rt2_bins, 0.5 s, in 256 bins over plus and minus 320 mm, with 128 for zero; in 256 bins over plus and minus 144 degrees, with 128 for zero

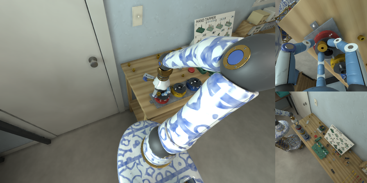R 330 -146 83, 0 -1 -100, 44 -90 1, 35, tips 0 -26 146, 22 13 147, -22 13 146. Base. Head -22 55. Camera 7 124 675, 53 -21 -82, -37 -93 0

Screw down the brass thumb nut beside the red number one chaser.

0 128 127 128 128 128 182 191 128 128 128 128 128 128 128 128 128 128 128 128 128 128
